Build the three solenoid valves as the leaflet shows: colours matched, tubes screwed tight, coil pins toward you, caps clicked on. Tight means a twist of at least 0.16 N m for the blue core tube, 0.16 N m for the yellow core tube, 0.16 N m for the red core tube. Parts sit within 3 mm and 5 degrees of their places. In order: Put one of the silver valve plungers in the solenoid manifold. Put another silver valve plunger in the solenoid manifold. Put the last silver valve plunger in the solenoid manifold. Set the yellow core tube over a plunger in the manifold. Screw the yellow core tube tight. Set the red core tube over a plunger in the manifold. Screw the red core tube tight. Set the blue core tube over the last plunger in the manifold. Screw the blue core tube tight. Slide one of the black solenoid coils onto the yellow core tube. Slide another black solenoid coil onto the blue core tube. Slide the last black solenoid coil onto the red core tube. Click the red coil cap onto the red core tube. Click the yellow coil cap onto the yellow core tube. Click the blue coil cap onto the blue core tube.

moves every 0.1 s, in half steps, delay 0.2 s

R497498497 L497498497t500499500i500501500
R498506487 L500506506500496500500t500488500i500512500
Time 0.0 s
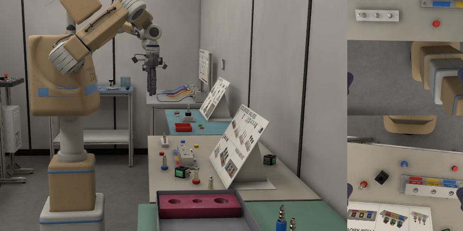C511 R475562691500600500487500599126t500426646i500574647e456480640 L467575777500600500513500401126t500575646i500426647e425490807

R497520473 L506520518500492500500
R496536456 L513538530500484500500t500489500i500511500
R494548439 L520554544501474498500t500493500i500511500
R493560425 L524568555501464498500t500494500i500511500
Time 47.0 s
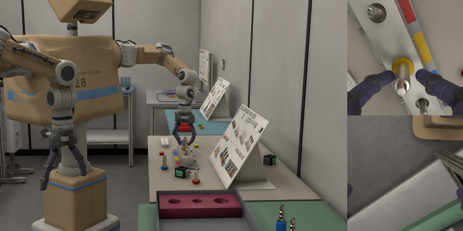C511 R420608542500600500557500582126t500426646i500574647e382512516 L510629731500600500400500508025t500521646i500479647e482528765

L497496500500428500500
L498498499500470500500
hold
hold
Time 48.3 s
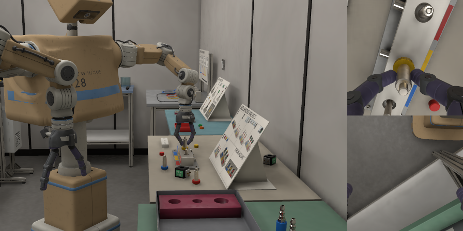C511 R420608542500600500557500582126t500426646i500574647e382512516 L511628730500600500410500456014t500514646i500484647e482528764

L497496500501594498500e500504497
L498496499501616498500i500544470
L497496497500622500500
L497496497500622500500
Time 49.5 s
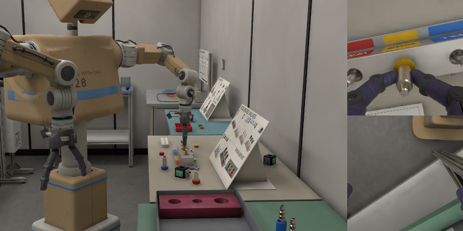C511 R420608542500600500557500582126t500426646i500574647e382512516 L511628730500600500530500596010t500513645i500486646e483528764

L495496496500624500500
L495496496500624500500e498502499
L494496498500624500500
L494496498500626500500
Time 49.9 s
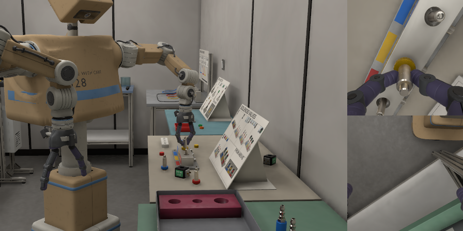C511 R420608542500600500557500582126t500426646i500574647e382512516 L511628730500600500592500538010t500513645i500486646e483528764

L494496498500624500500
L494496498500622500500
L494496498500624500500
L494496498500624500500
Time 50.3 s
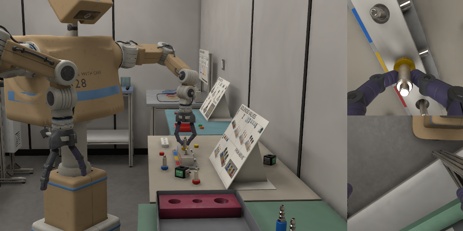C511 R420608542500600500557500582126t500426646i500574647e382512516 L511628730500600500587500451010t500513645i500486646e483528764

Re501500498 L494496498500624500500e499504502
L496496499500622500500
L496496499500622500500
L494496500500624500500
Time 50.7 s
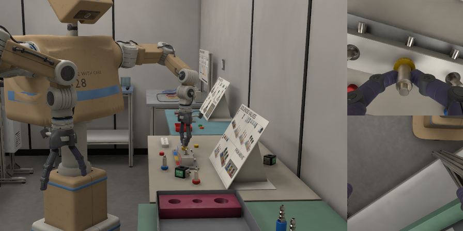C511 R420608542500600500557500582126t500426646i500574647e382512516 L511629730500600500518500402010t500513645i500486646e483528764

L496496499500614500500
L496496499500576500500
hold
hold
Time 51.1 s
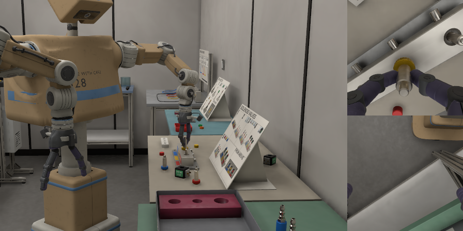C511 R420608542500600500557500582126t500426646i500574647e382512516 L511629730500600500446500416010t500513645i500486646e483527764

hold
L496496499498494499500t500484492i500525488
L496498499498484499500t500501500i500501500
L497496500500448500500t500502500i500498500
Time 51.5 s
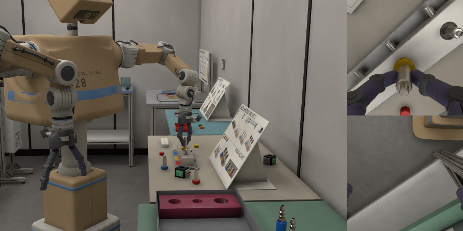C511 R420608542500600500557500582126t500426646i500574647e382512516 L511629730500600500445500417010t500513645i500486646e483527764

L497496500500410500500t500504500i500497500
L497496500500388500500t500505500i500496500
Re503500500 L497496500500380500500t500506501i500496500e499506502
L497496500500378500500i500497500
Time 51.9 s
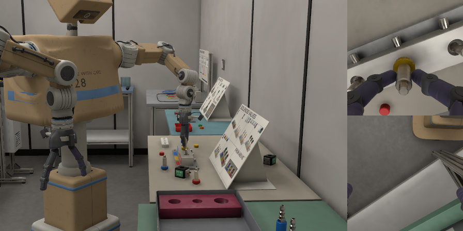C511 R420608542500600500557500582126t500426646i500574647e382512516 L511628730500600500496500400019t500517645i500482647e483527764

L498496499500376500500i500499500
L497498500500378500500
L498498499500378500500
L497498500500376500500
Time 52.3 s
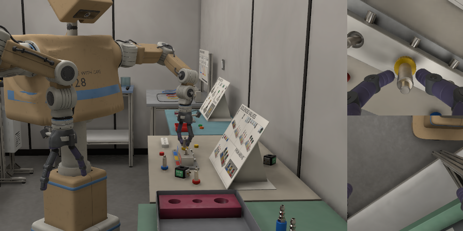C511 R420608542500600500557500582126t500426646i500574647e382512516 L511628730500600500574500433026t500521646i500479647e483528764

L497496500500376500500
L497496500498380499500e497504500
L497496500500380500500
L497498500500376500500
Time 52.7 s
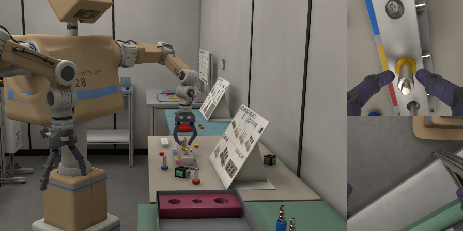C511 R420608542500600500557500582126t500426646i500574647e382512516 L511628730500600500599500515026t500521646i500479647e483528764

L498496499500376500500
L497498497500378500500
Re503500500 L496498499500378500500e500506500
L497496500500378500500
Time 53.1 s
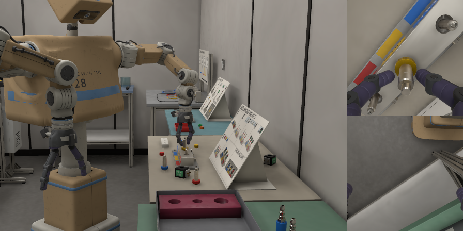C511 R420608542500600500557500582126t500426646i500574647e382513516 L511628729500600500551500586026t500521646i500479647e483528764

L500496500498378499500
L497498500499376502500
L497496500499378502500
L497496500500380500500
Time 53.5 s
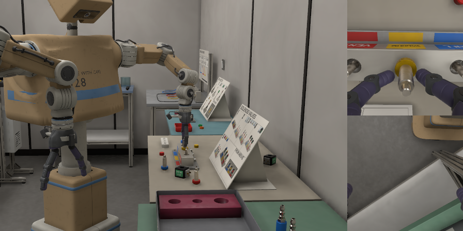C511 R420608542500600500557500582126t500426646i500574647e382513516 L511628730500600500465500594026t500521646i500479647e483528764

L497498500500378500500e497504500
L496498499500378500500
L498496499500378500500
L498496499500378500500
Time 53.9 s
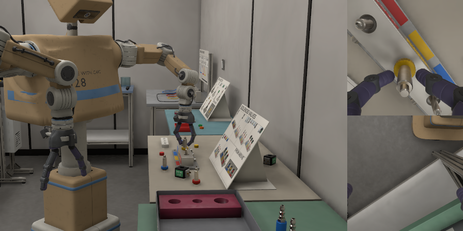C511 R420608542500600500557500582126t500426646i500574647e382513516 L511629730500600500406500533026t500521646i500479647e483529764

L497496500500384500500
L497498500501424498500
hold
hold
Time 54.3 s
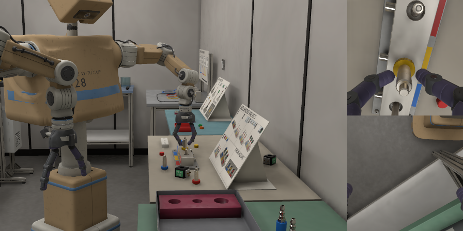C511 R420608542500600500557500582126t500426646i500574647e382513516 L511628730500600500409500460026t500521646i500479647e483528764

hold
L497494500498500499500t500494500i500505500
hold
Lt500494500i500505500
Lt500494500i500505500
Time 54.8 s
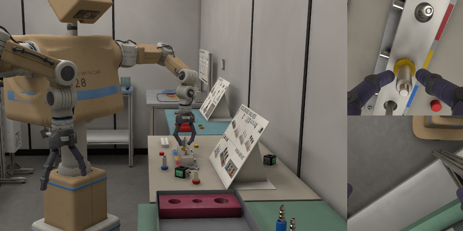C511 R420608542500600500557500582126t500426646i500574647e382513516 L511628730501600500409500458021t500519646i500481647e482528765

Lt500497500i500501500
Lt500488494i500518492
Lt500476487i500535480
L497498500500508500500t500468480i500545468
L497496500500550500500
